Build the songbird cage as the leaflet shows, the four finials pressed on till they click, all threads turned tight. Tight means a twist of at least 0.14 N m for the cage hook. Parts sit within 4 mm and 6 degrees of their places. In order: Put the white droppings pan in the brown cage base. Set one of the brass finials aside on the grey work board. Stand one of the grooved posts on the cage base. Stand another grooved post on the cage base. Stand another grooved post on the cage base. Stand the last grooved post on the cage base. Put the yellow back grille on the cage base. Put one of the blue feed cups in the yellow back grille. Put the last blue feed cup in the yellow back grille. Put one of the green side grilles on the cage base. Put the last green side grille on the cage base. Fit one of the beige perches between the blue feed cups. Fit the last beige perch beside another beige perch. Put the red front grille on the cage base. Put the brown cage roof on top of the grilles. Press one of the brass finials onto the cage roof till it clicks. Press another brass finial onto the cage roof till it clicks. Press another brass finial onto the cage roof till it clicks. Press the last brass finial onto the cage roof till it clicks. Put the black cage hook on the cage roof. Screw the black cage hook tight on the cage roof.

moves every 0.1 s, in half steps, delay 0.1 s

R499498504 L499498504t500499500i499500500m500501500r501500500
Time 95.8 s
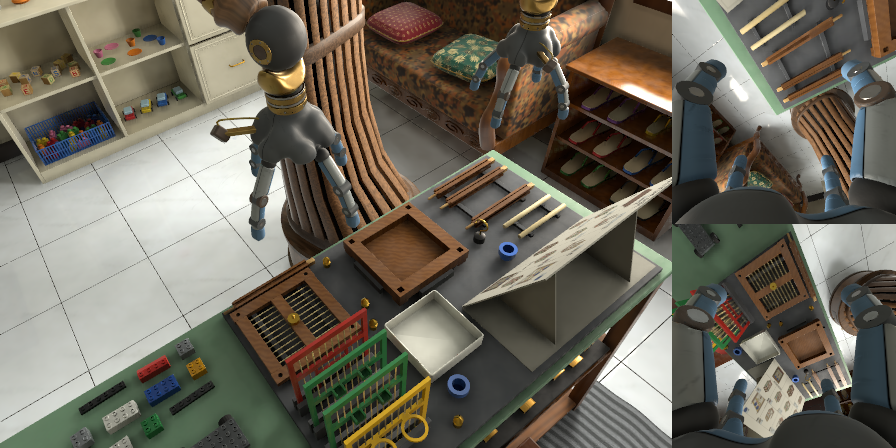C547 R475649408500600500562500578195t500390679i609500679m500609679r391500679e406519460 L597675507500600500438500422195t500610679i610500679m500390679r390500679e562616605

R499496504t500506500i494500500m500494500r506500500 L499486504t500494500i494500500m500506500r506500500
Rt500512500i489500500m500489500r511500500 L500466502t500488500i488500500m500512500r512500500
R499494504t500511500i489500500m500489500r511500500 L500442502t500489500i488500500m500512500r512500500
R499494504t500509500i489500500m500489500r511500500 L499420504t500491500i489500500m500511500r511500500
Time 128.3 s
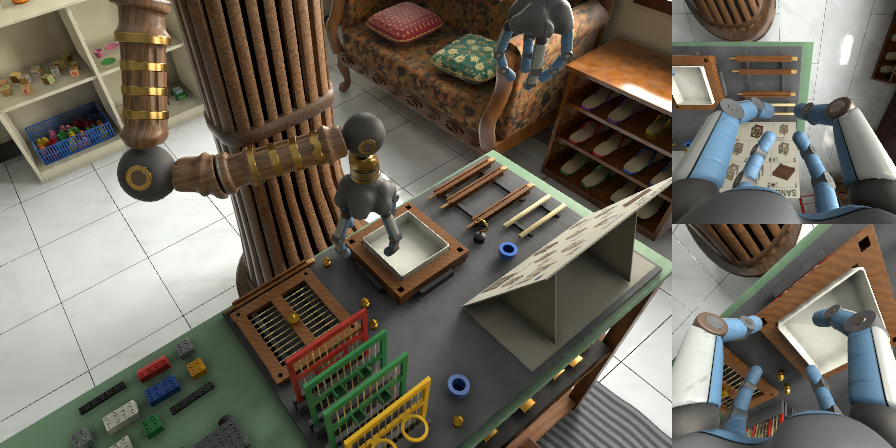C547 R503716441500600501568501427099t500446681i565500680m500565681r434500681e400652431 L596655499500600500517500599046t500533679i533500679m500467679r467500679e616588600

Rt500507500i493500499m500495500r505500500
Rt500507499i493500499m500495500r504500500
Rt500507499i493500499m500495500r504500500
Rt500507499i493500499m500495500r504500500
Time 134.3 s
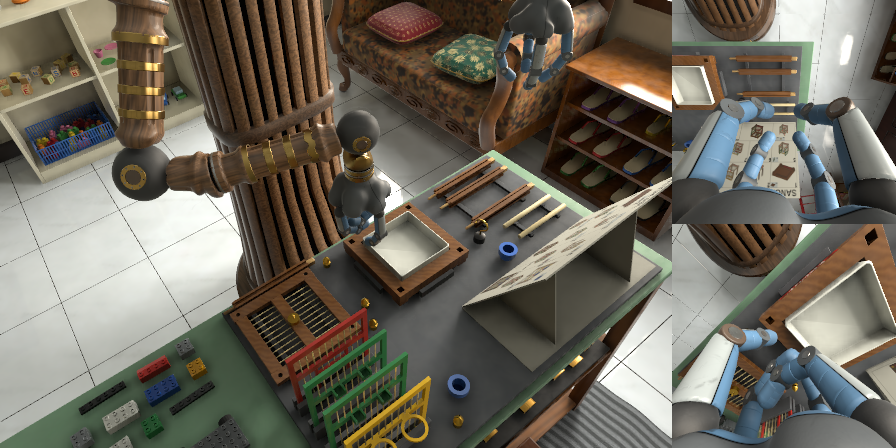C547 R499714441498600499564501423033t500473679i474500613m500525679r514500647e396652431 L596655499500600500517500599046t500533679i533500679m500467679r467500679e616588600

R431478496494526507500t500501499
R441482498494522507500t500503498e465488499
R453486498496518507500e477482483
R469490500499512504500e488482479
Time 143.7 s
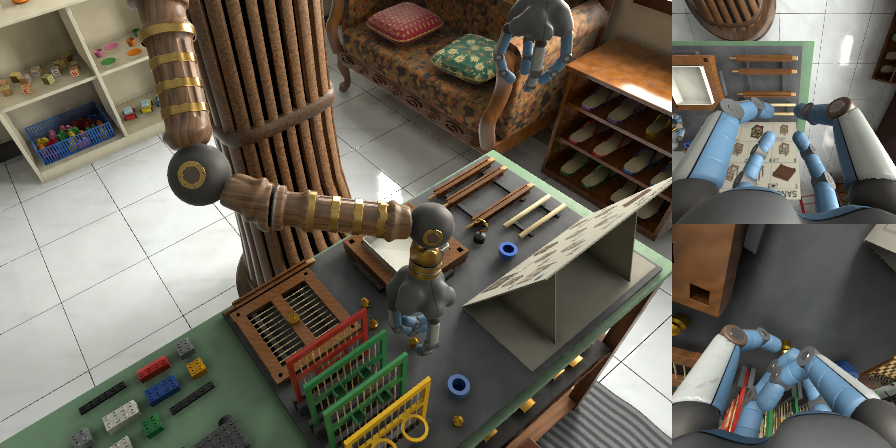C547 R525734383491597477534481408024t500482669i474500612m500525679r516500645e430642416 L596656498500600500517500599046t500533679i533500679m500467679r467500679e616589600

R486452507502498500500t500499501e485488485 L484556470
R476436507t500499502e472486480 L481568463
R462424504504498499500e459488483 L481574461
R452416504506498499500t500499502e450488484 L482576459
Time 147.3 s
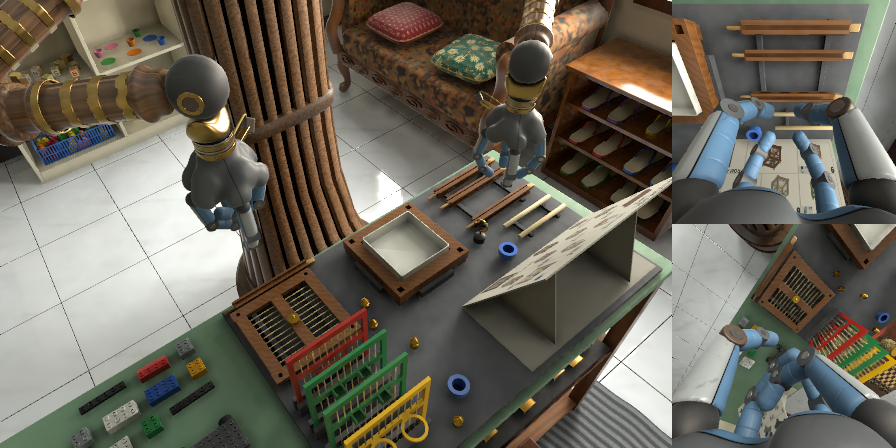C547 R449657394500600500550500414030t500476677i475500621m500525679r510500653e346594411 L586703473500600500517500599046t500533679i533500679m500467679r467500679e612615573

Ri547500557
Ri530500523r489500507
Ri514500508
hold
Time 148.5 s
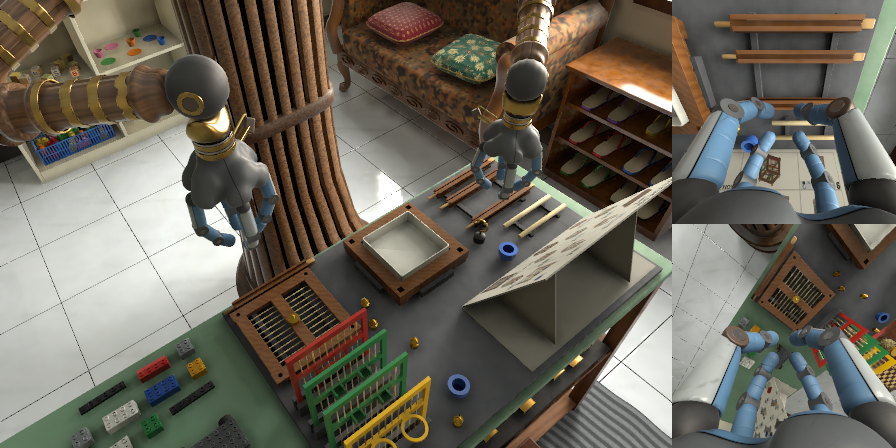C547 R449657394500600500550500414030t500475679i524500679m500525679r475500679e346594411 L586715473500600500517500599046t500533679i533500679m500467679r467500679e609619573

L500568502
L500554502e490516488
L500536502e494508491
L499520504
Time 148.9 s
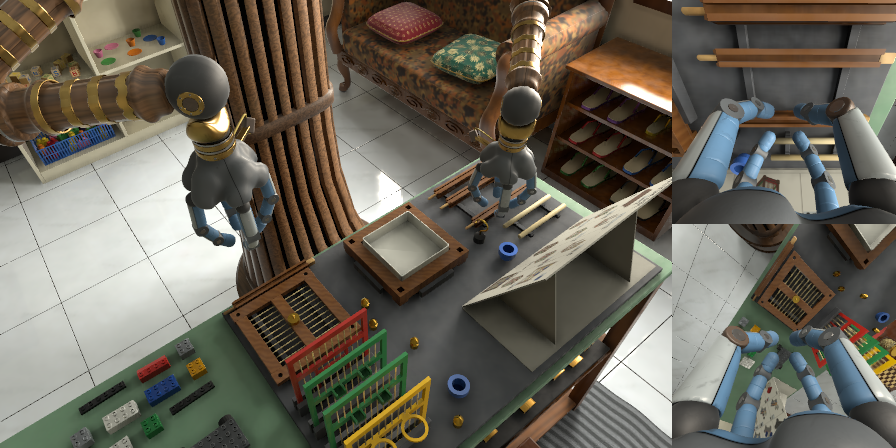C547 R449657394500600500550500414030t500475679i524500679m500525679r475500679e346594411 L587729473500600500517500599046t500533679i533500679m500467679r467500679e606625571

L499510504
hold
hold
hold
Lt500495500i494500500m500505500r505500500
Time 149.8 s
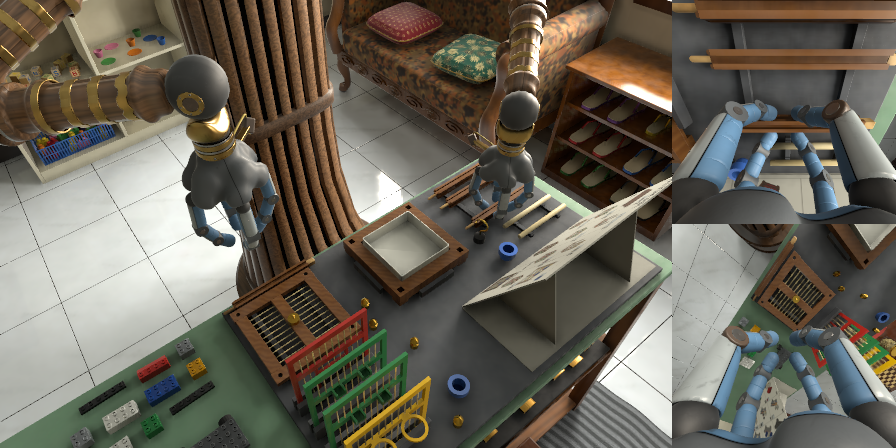C547 R449657394500600500550500414030t500475679i524500679m500525679r475500679e346594411 L586732474500600500517500599036t500527679i527500679m500472679r472500679e605626570

Lt500495500i497500500m500505500r505500500
Lt500497498i495500497m500504498r504500498
Lt500494496i490499494m501509495r509501495
Lt500491494i485499491m501514491r514502491
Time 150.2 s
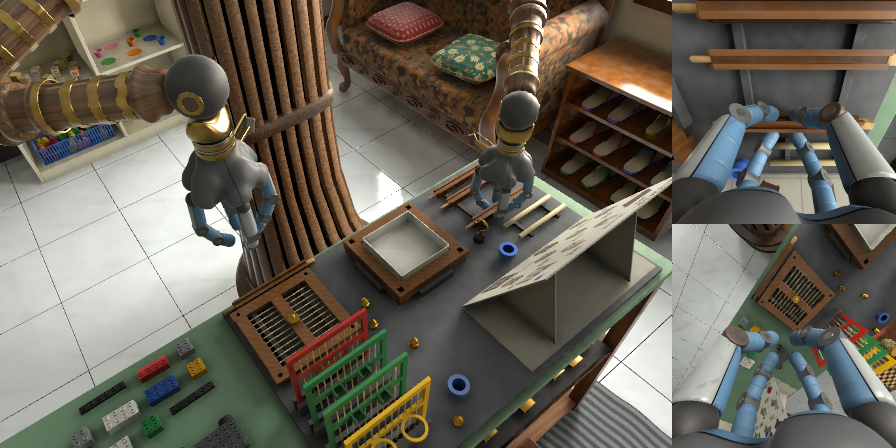C547 R449657394500600500550500414030t500475679i524500679m500525679r475500679e346594411 L586731474500600500516500599029t500524679i523501679m499475679r475499679e605626570

Lt500491495i486498493m502514493r514502493
Li488496494m503512494r512504494
L500496502m504510495
L500488502i490494495r511506494
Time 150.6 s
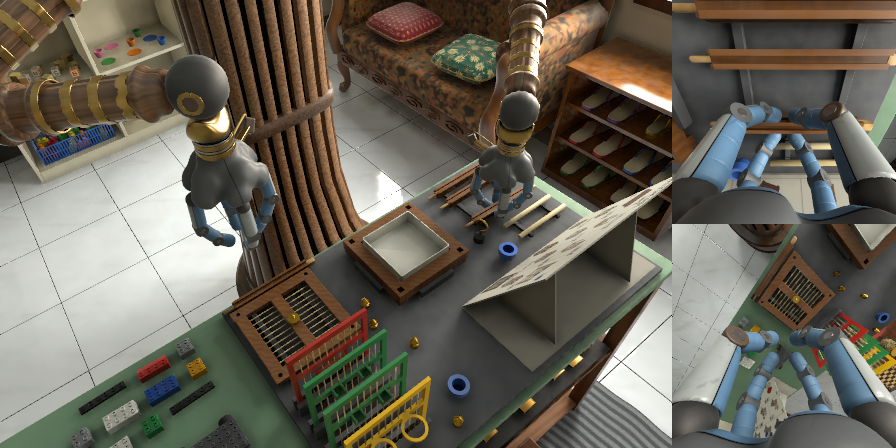C547 R449657394500600500550500414030t500475679i524500679m500525679r475500679e346594411 L586731474500600500517500599026t500523678i521503677m498477677r477497677e605626570

L498478502497500504500m505510495
L492468500494502509500
L486458499489502514500i490493495r511508494
L478454499483500521500
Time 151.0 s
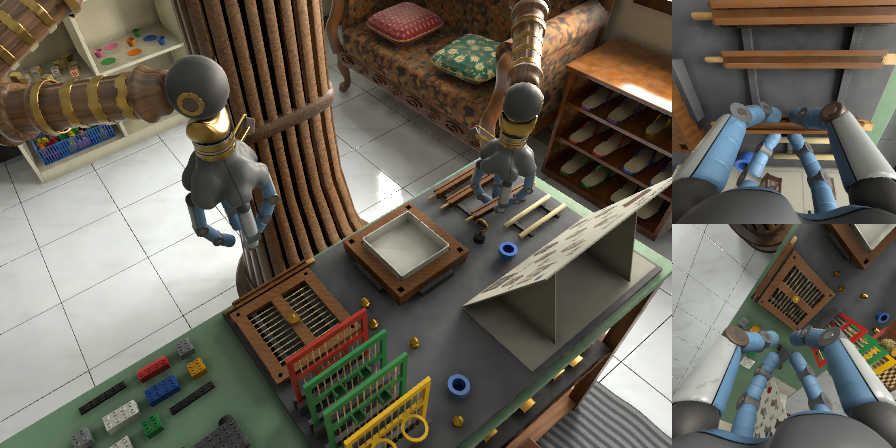C547 R449657394500600500550500414030t500475679i524500679m500525679r475500679e346594411 L585726473495600497517504598026t500523677i521503677m498477677r477497677e605624573

L473454501479500530500
L467454499476500536500i490492495m506510495r511508494
L464454495474500537500
R500498502 L462454488473500539500m507510495r511509494
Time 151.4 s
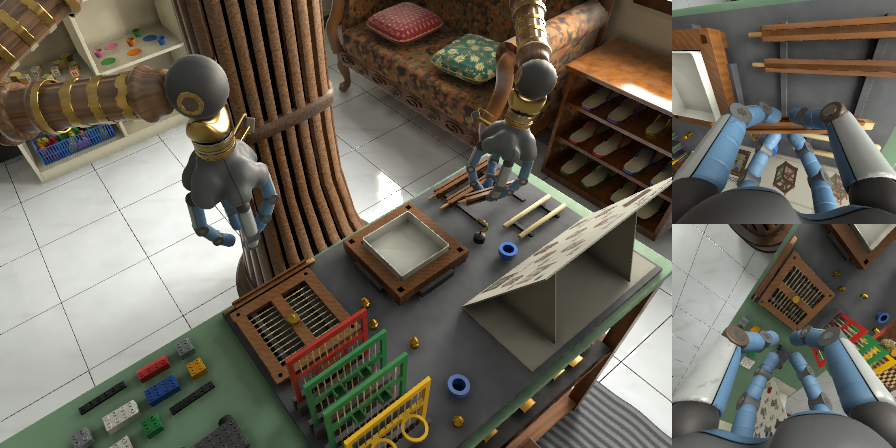C547 R449657395500600500550500414030t500475679i524500679m500525679r475500679e346594411 L578715472473594481514524596026t500523678i521502677m498477677r477498677e603624585

L457456483473500541500
L456458475471500541500
L454458468471500539500i490491495m508510495r511510494
L452458464471500539500
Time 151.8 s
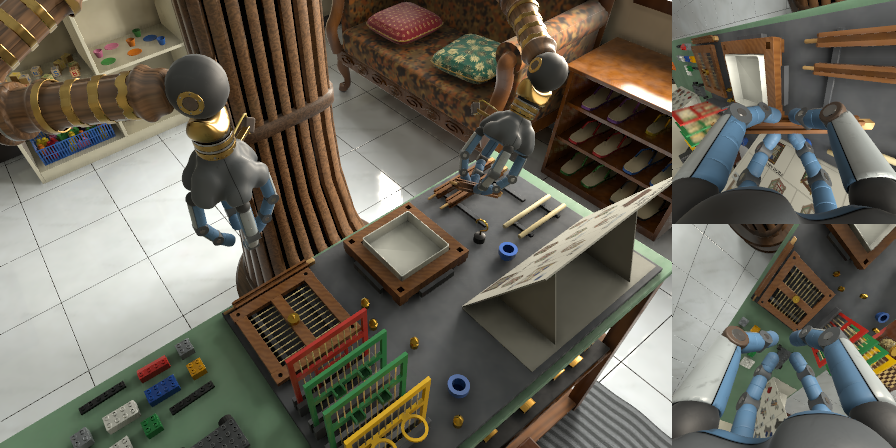C547 R449657395500600500550500414030t500475679i524500679m500525679r475500679e346594411 L568705466447576463504546589026t500523678i521502677m498477677r477498677e595629594

L453460462471500539500
L460462457471500539500
L471468455473500539500
L484474452473500539500
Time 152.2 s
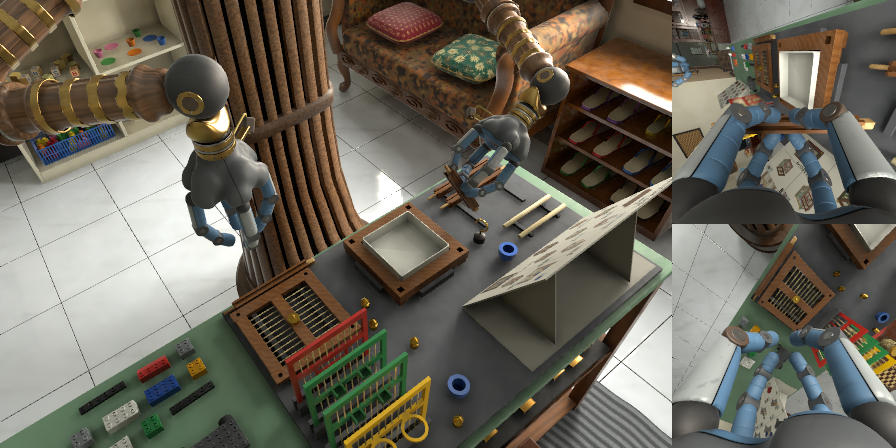C547 R449657395500600500550500414030t500475679i524500679m500525679r475500679e346594411 L558695457429548449487562577026t500523678i521502677m498477677r477498677e584640593

L496482448471500539500
L507490448474500537500t499492496m509510495e467544424
L510498451477500532500e480530420
L512502462483498525500e486520430
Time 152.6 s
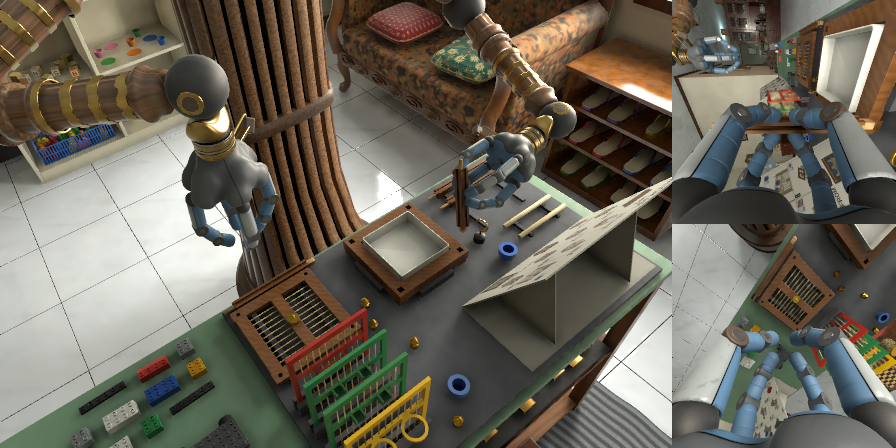C547 R449657394500600500550500414030t500475679i524500679m500525679r475500679e346594411 L557691445419515444468570564026t500523678i521502677m498477677r477498677e575652579

L507506475486498518500e491512447
L503506486492498511500t499492496m510511495e495508464
L501506496
hold
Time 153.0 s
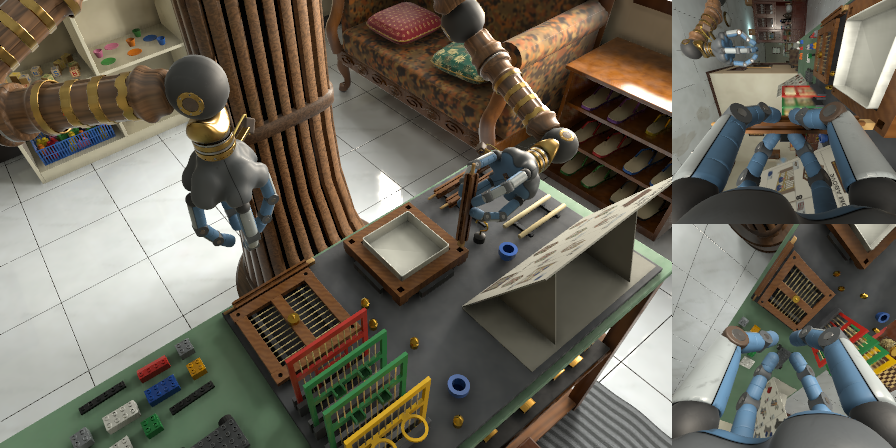C547 R449657394500600500550500414030t500475679i524500679m500525679r475500679e346594411 L559692439418500442459571558026t500523678i522502678m498477677r477498677e572655567

hold
L500500502500500500500
hold
hold
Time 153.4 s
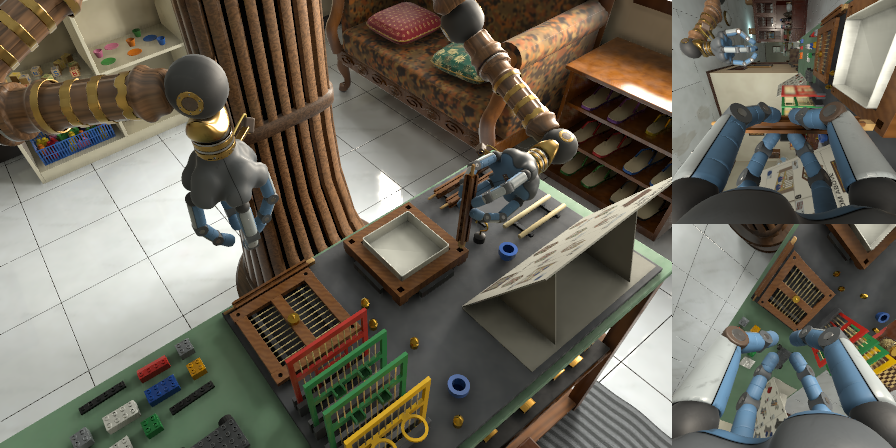C547 R449657394500600500550500414030t500475679i524500679m500525679r475500679e346594411 L559692439418500442459571558026t500523678i522502678m498477678r477498677e572655567

L500502502
L500506502500500502500
L500506502
L500506500502502500500
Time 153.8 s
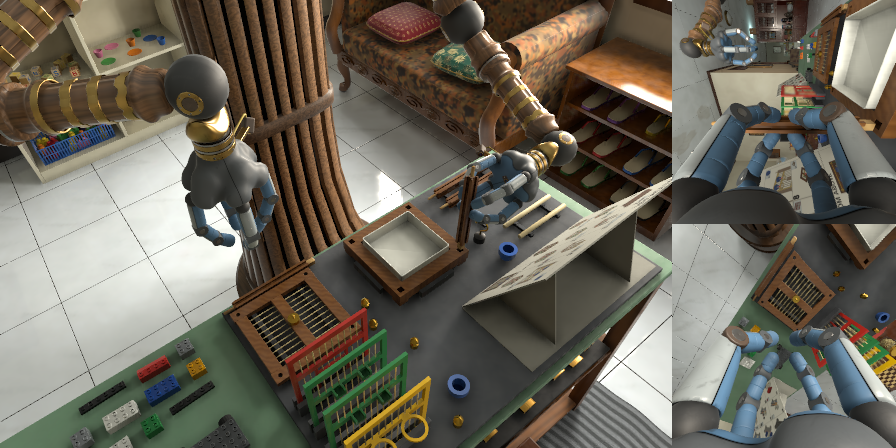C547 R449657394500600500550500414030t500475679i524500679m500525679r475500679e346594411 L559694439418499442459570558026t500523678i522502678m498477678r477498677e572655565

hold
L500500502500500500500
hold
hold
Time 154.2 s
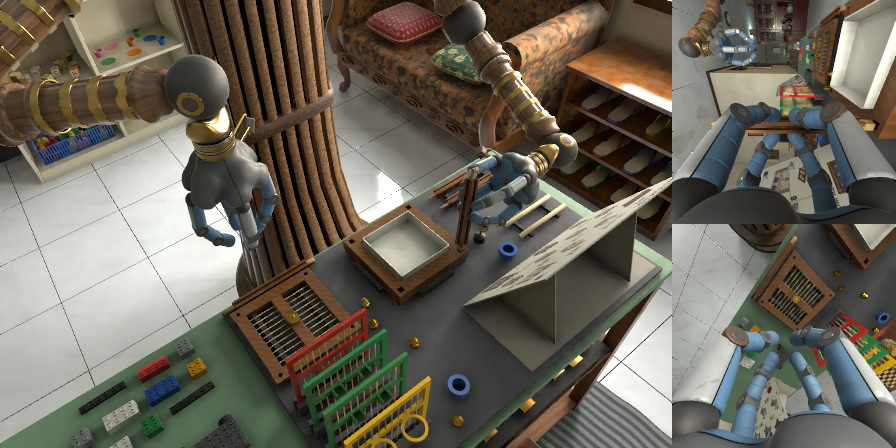C547 R449657394500600500550500414030t500475679i524500679m500525679r475500679e346594411 L559694438418500443459570559026t500523678i522502678m498477678r477498677e572655565

L499498504
hold
L499502504
L499504504t499492496i489490494m510511494r511510495
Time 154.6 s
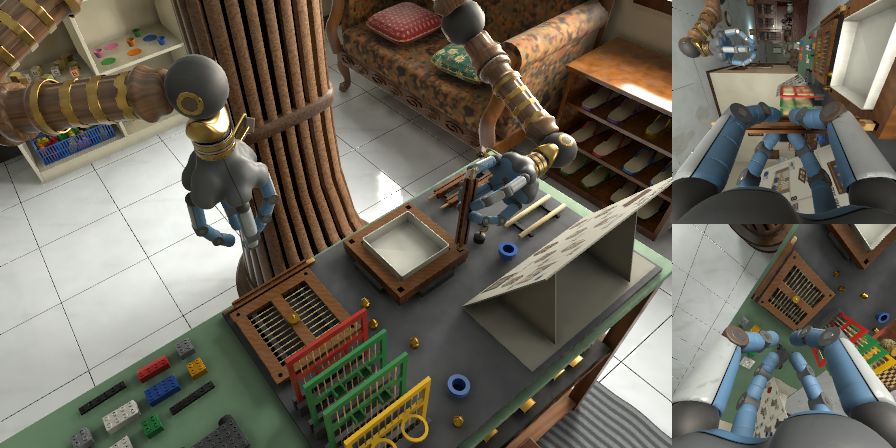C547 R449657394500600500550500414030t500475679i524500679m500525679r475500679e346594411 L559694439418500443459570559026t500523678i522502678m498477678r477498677e572655565

L499508504t499492496
L500512502t499492496
L500516502t499492496
L499518504t499492496
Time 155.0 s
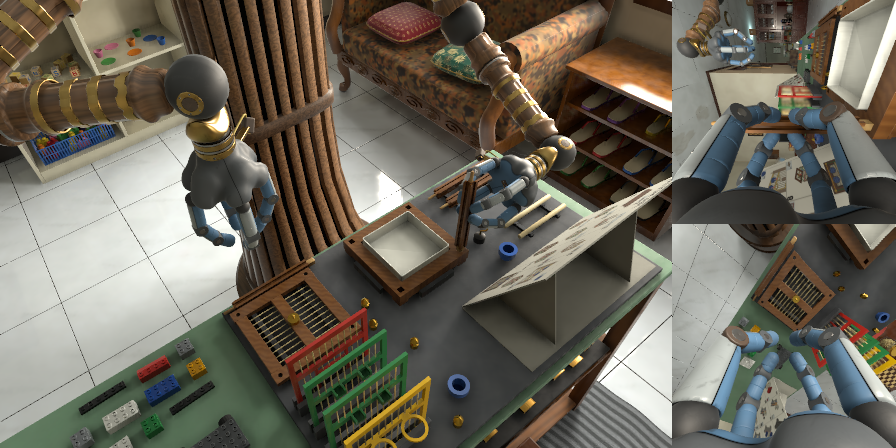C547 R449657394500600500550500414030t500475679i524500679m500525679r475500679e346594411 L559697439418500443459570558026t500523678i522502678m498477678r477498677e572655564

L499516504t499492496
L500510502t499492496
L500504502t499492496m509511494
Lt499492496
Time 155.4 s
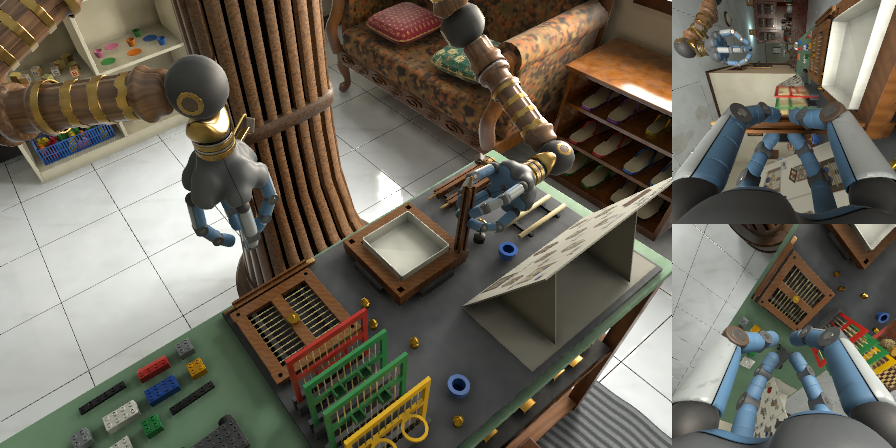C547 R449657394500600500550500414030t500475679i524500679m500525679r475500679e346594411 L559700439418500443459570558026t500523678i522502678m499477678r477498677e571655562

Lt499492496
Lt499492496
Lt499494497i491493496m504509496r508507496
Lt500498499i497498499m502503499r503503499
Lt500501500i501500500m500499500r499500500
Lt500501500i501500500m501499500
Lt500502500i502499500m501498500r498501500
Lt500502500i503499500m501498500r498501500
Lt500506500i508499500m501494500r494502500
Lt500508500i510498500m502492500r492502500
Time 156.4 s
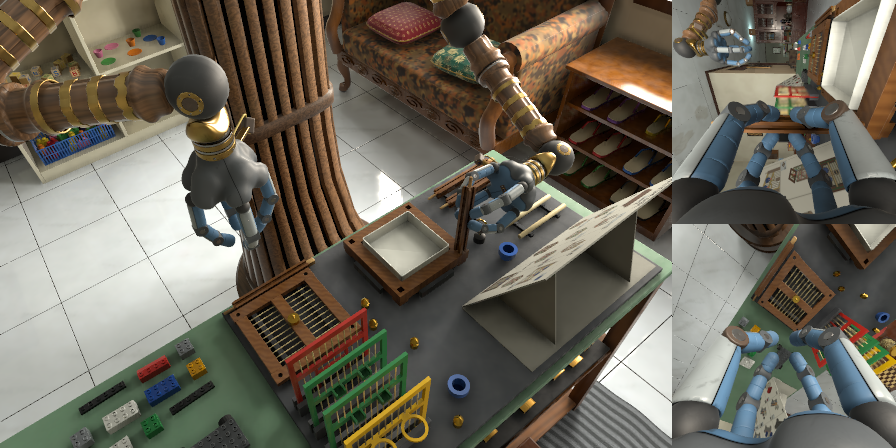C547 R449657394500600500550500414030t500475679i524500679m500525679r475500679e346594411 L559700439418500443459570559033t500526678i525502678m498474678r474497678e571655562

Lt500506501i507498501m502494501r494502501
hold
hold
L503500505
L507500508
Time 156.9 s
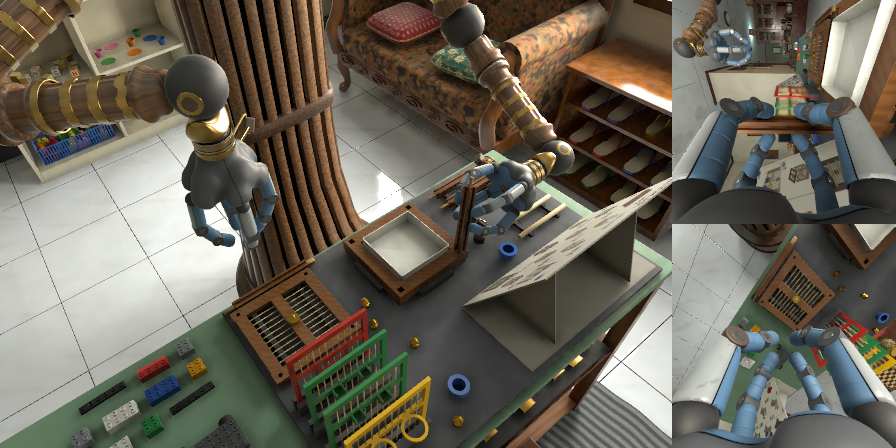C547 R449657394500600500550500414030t500475679i524500679m500525679r475500679e346594411 L559700439418500443459570559046t500533679i533500679m500467679r467500679e571655562

L514498513
L520498521502500498500e516492510
L526498532506500491500e521488527
L528498541510500484500e520484543
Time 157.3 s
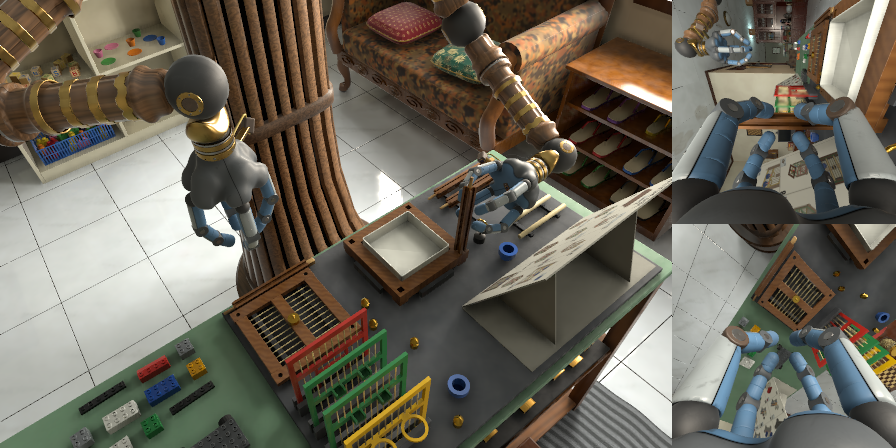C547 R449657394500600500550500414030t500475679i524500679m500525679r475500679e346594411 L561700441418501443459570559046t500533679i533500679m500467679r467500679e573655563

L525496546515500475500
L518496551523500468500
L513496554526500463500
L509496553529502461500e546450573
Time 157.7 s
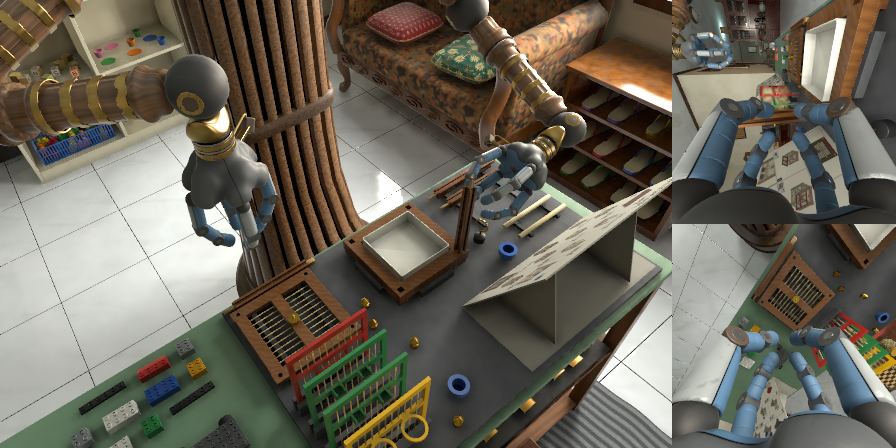C547 R449657394500600500550500414030t500475679i524500679m500525679r475500679e346594411 L567701450421523444472568567046t500533679i533500679m500467679r467500679e577650577

L507494553529502459500e554438562
L505496552529502459500e554434554
L506496550529502459500e555432542
L506498550529502459500e557432528
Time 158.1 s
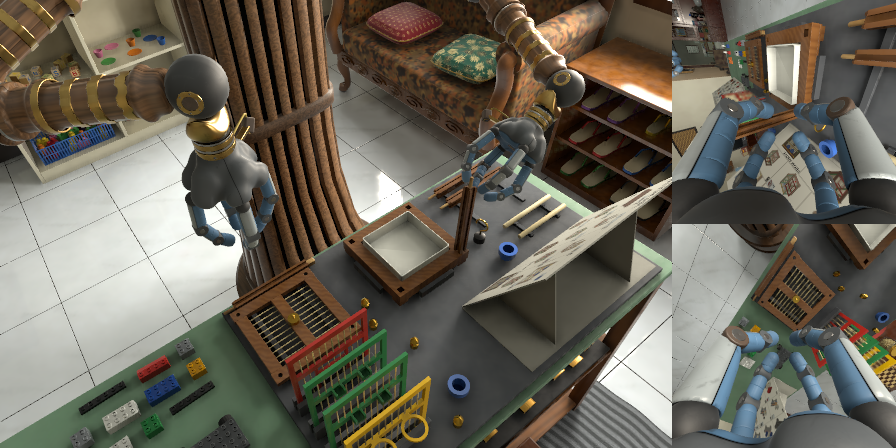C547 R449657394500600500550500414030t500475679i524500679m500525679r475500679e346594411 L569702464435561455494555583046t500533679i533500679m500467679r467500679e590634595

L505496552529502459500
L504496552529500459500
L504498550529500459500
L504500548529500459500
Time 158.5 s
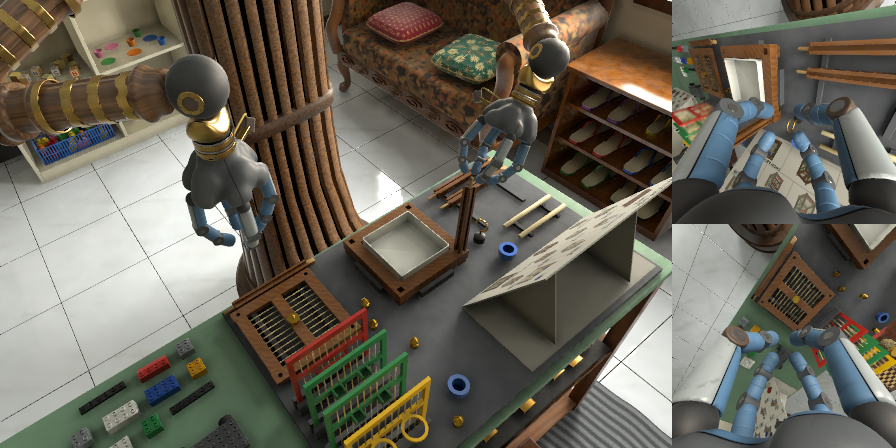C547 R449657395500600500550500414030t500475679i524500679m500525679r475500679e346594411 L571702474456584469508538592046t500533679i533500679m500467679r467500679e598623598

L504500548529500459500
L503500546529502461500
L502500541525502468500
L503500533520500473500
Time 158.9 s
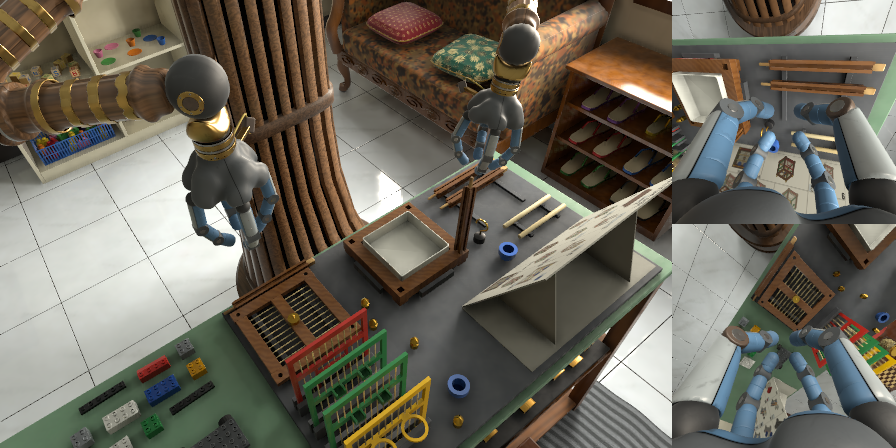C547 R449657394500600500550500414030t500475679i524500679m500525679r475500679e346594411 L573703485485598488516514598046t500533679i533500679m500467679r467500679e607615593

L501500523514500481500
L500500512508500489500
L498500508
L499500504502500498500
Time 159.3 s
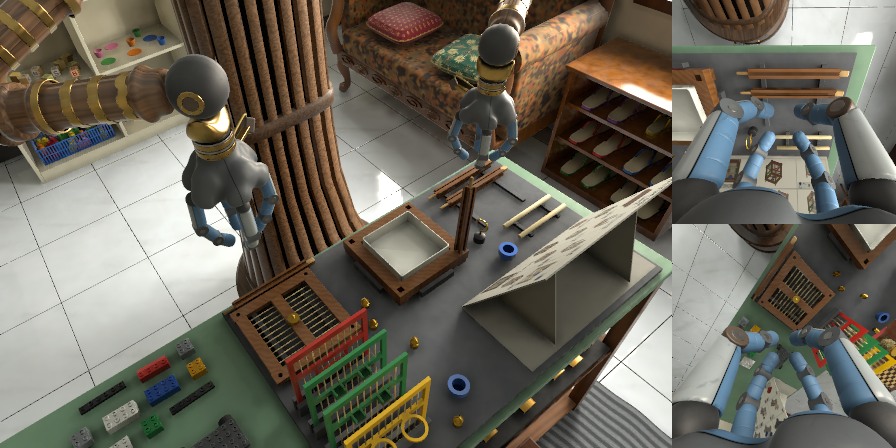C547 R449657394500600500550500414030t500475679i524500679m500525679r475500679e346594411 L575703490500600499517501599046t500533679i533500679m500467679r467500679e610613588

hold
hold
hold
hold
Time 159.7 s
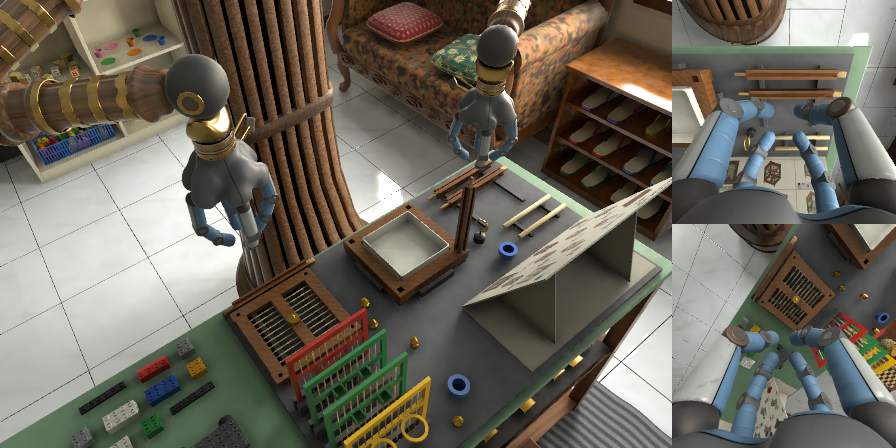C547 R449657394500600500550500414030t500475679i524500679m500525679r475500679e346594411 L575703490500600500517500599046t500533679i533500679m500467679r467500679e610613587

hold
L498500502
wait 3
Rt500506500i496500501m500495500r506500500 L499508504
L499518504
Rt500506500i495500500m500494500r506500500 L497532504
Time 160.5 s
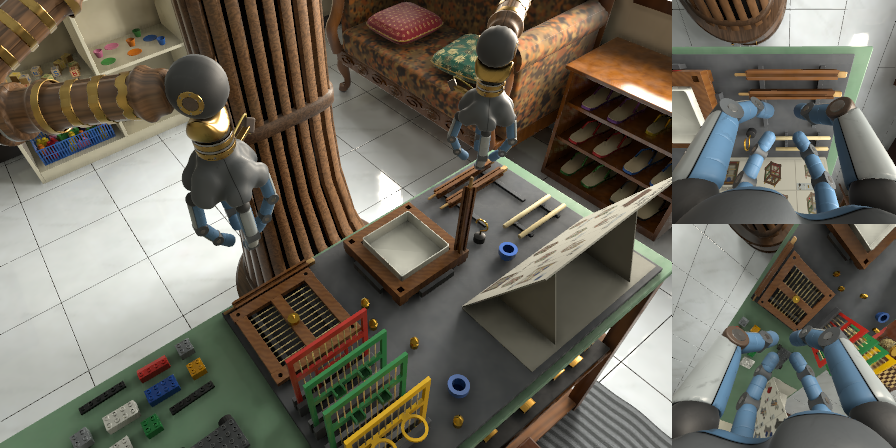C547 R449657394500600500550500414028t500477679i524500679m500524679r476500679e346594411 L574704490500600500517500599046t500533679i533500679m500467679r467500679e610614587

Rt500504499i494500499m500494499r505500499 L497548504
Rt500508496i488500494m500489494r512500494 L499564506
Rt500501500i497500500m500498500r502500500 L499572506
Rt500505498i493500496m500493497r508500496 L497568505
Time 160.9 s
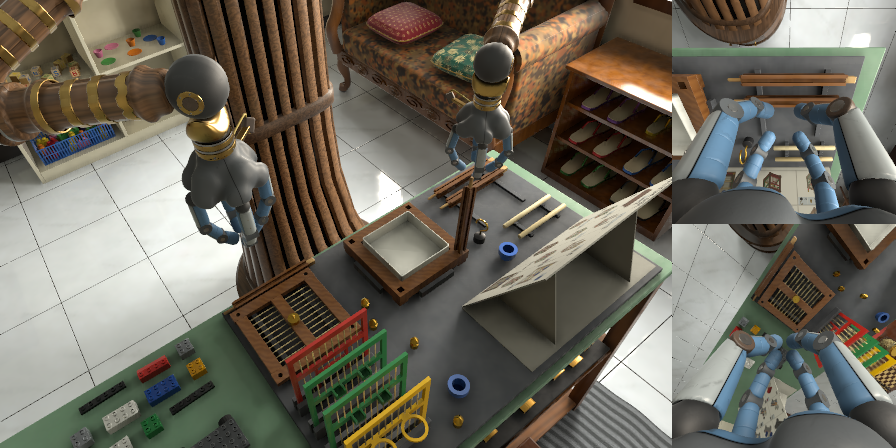C547 R449657394500600500550500414012t500485678i516500678m500516678r484500678e346594411 L574714491500600500517500599046t500533679i533500679m500467679r467500679e607618586

Rt500510494i486500491m500486492r514500491 L497558505
Rt500498501i502500501m500502501r497500501 L499544504
L502530502
L500518500
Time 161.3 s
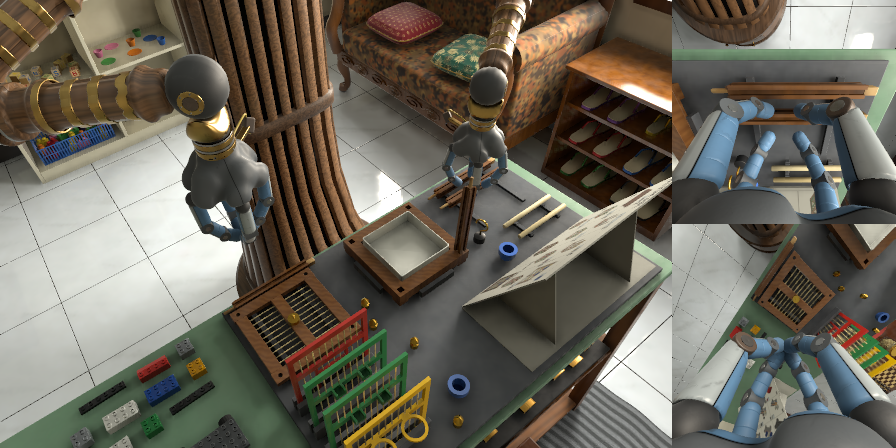C547 R449657394500600500550500414004t500488676i511500675m500512676r489500676e346594411 L574728492500600500517500599046t500533679i533500679m500467679r467500679e604623585

Rm500502502 L500512498
Ri501500501m500501501r499500501 L502508498
L502504498
hold
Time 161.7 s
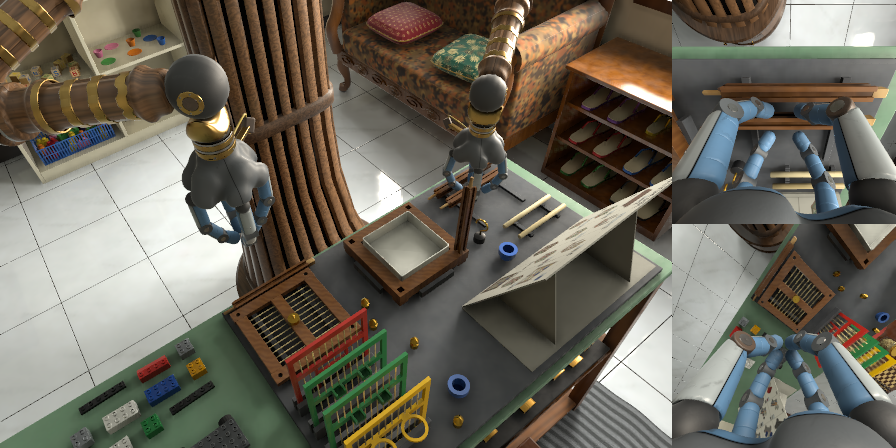C547 R449657394500600500550500414013t500484679i516500678m500516679r484500678e346594411 L574731491500600500517500599046t500533679i533500679m500467679r467500679e603624584

L500500500
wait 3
Lt500495500i495500500m500505500r505500500
hold
Lt500495500i494500500m500506500r505500500
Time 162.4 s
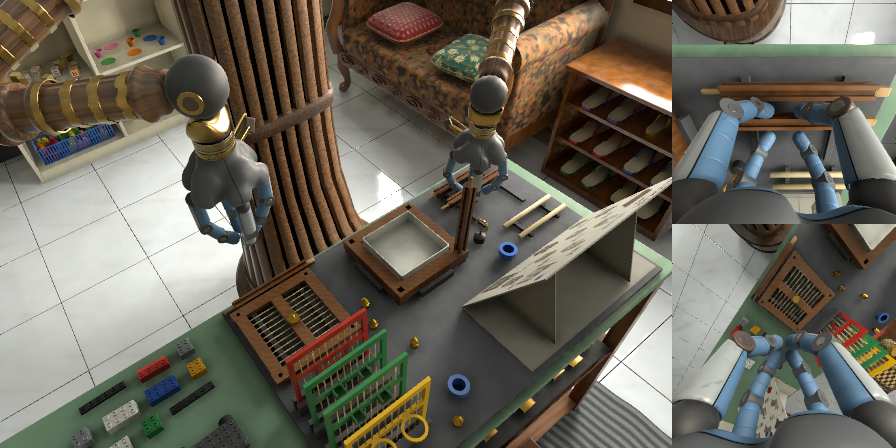C547 R449657394500600500550500414013t500484679i516500679m500516679r484500679e346594411 L574732491500600500517500599045t500532679i532500679m500468679r468500679e603624584

Lt500495500i494500500m500506500r505500500
Lt500495500i494500500m500506500r505500500
Lt500494500i494500500m500501500r505500500
Lt500498499i496500498m500504498r503500499
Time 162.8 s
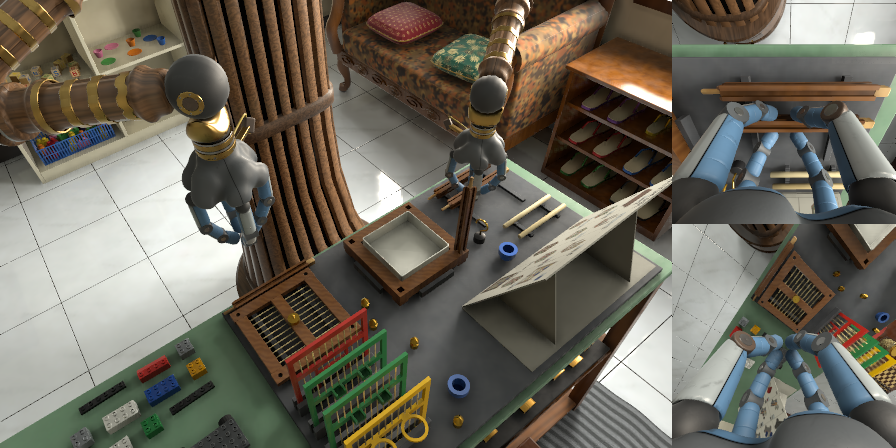C547 R449657394500600500550500414013t500484679i516500679m500516679r484500679e346594411 L574732491500600500517500599033t500526679i526500680m500474680r473500679e603624584

L500500502t500495497i491499495m501510495r508501496
Lt500492494i487499492m501516491r514502492
Lt500490495i486498493m501516492r515502492
L500498502i488496494m503513493r513503493
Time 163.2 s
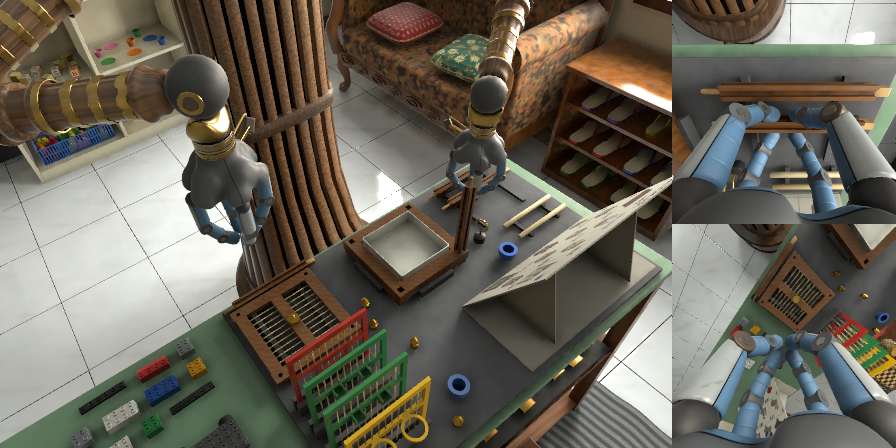C547 R449657394500600500550500414013t500484679i516500679m500516679r484500679e346594411 L574732491500600500517500599027t500524678i523502678m498477678r476498678e603624584

L500494502t500492496m504511495r512505494
L498488500i489494494m505511495
L495478497496496499500r511506494
L489468492493492496500
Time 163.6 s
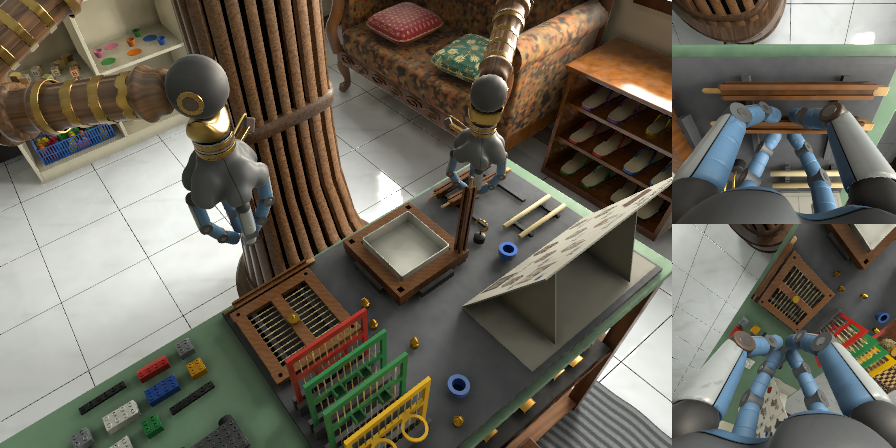C547 R449657394500600500550500414013t500484679i516500679m500516679r484500679e346594411 L574730490500600500516500599025t500523678i522502677m497478677r477497677e603624585

L483460484487488493500
L473458474481480492500i489493495m506511495r511508494
L463458464476474489500
L456460456472470488500
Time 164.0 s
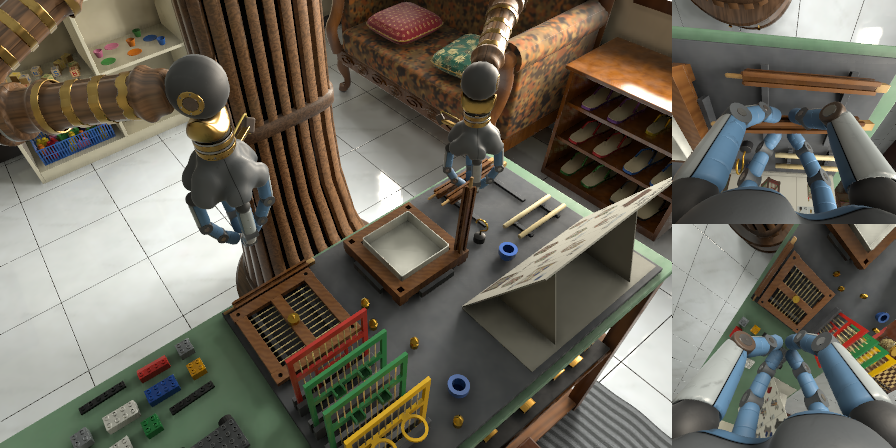C547 R449657394500600500550500414013t500484679i516500679m500516679r484500679e346594411 L571722486505599491507509599025t500523678i522502677m497478677r477497677e600626588

L455460452468466487500i489493494m507511494r512508494
L452462447466466489500
L451464443463468490500i489492494m508511494r512509494
L451466439463470492500
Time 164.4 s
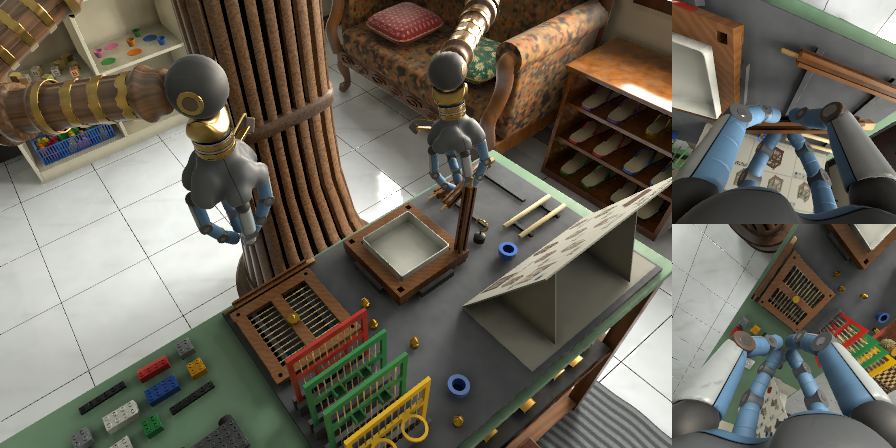C547 R449657394500600500550500414013t500484679i516500679m500516679r484500679e346594411 L561713474518594471484532593025t500523678i522502678m497478677r477498677e588638591

L450466436460472494500e458540475
L448468436460472496500e469534465
L448472436460472496500i489491494m509511495r511510494e471534453
L448472434458474497500e464536450
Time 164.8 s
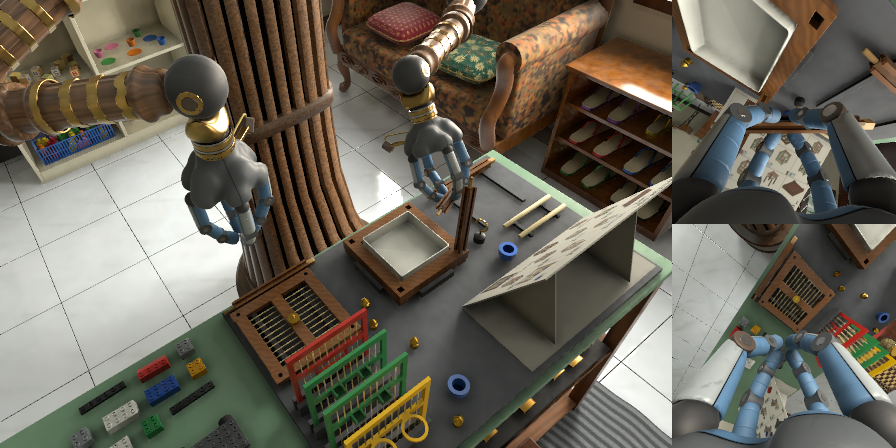C547 R449657394500600500550500414013t500484679i516500679m500516679r484500679e346594411 L551705459531581451466558574026t500523678i522502678m497478677r477498677e577648586

L448470434457476499500e471530441
L448470436457478499500e484524431
L448470434455480501500t499491495m510511494e484520429
L450472434454482505500e475520434
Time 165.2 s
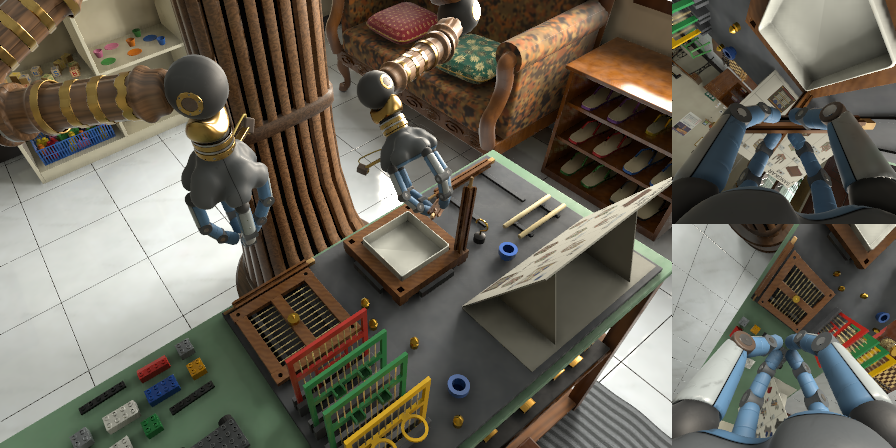C547 R449657394500600500550500414013t500484679i516500679m500516679r484500679e346594410 L540698444543563435455577545026t500523678i522502678m497478678r477498677e571655573

L450472436454484505500e471520433
L450472436454486505500e452526445
L450474436452488504500
L455480444452488506500e430528463
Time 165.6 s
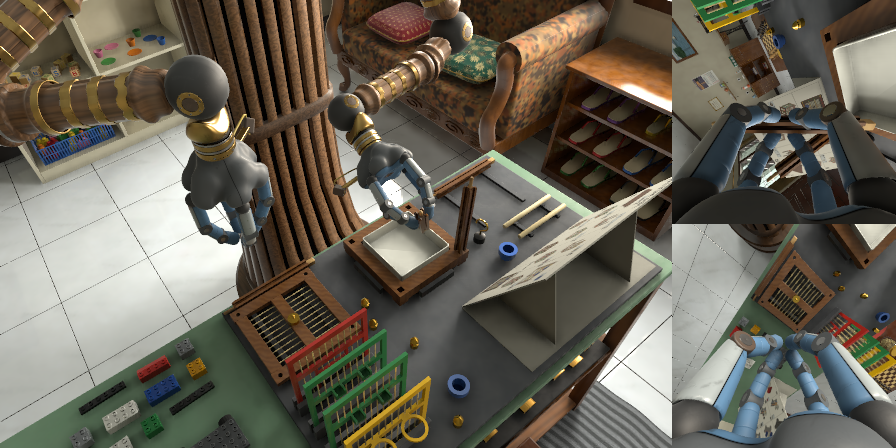C547 R449657394500600500550500414013t500484679i516500679m500516679r484500679e346594410 L529691428551540424448585509026t500523678i522502678m498478678r477498677e562660560

L461490453452490506500e445518458
L469504463456494505500e452514465
L477516475460496506500
L484522487466498505500
